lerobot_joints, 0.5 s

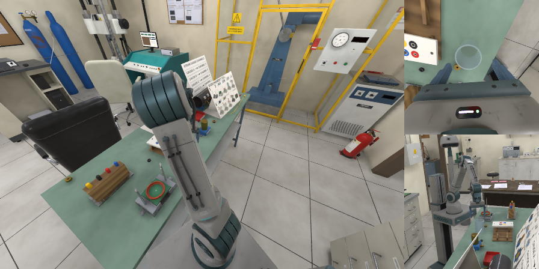R joints -15 23 -43 110 18 54 6, 484 -158 1001, 0 -2 -100, -68 -73 1, 97. Torso joints 509. Base. Camera -9 101 1528, 61 -44 -66, -59 -81 0
{"j1.pos": -14.8, "j2.pos": 22.7, "j3.pos": -42.8, "j4.pos": 110.1, "j5.pos": 18.0, "j6.pos": 53.7, "j7.pos": 6.3, "grip.pos": 89, "t1.pos": 509.3, "forward.pos": 0.0, "left.pos": 0.0, "turn_left.pos": 0.0}

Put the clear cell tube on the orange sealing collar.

{"j1.pos": -14.3, "j2.pos": 23.4, "j3.pos": -42.3, "j4.pos": 110.8, "j5.pos": 18.6, "j6.pos": 52.5, "j7.pos": 5.8, "grip.pos": 89, "t1.pos": 509.3, "forward.pos": 0.0, "left.pos": 0.0, "turn_left.pos": 0.0}
